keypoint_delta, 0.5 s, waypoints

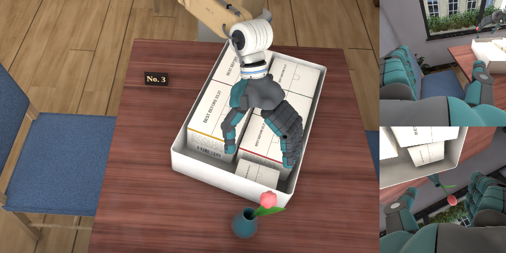R 181 721 421, 16 79 -59, 85 -41 -32, 134, tips 0 -82 180, 43 78 184, 14 78 184, -14 78 184, -43 78 184. L 825 667 942, -25 10 -96, -96 8 26, 156, tips 0 97 180, 43 -93 183, 14 -93 183, -14 -93 183, -43 -93 183. Camera 952, 1 83 56, 100 -1 0

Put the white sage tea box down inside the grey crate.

R500474499497503503505499500t500500500i500500500m500501500r500500500l500500500 L500500500500500500500500500
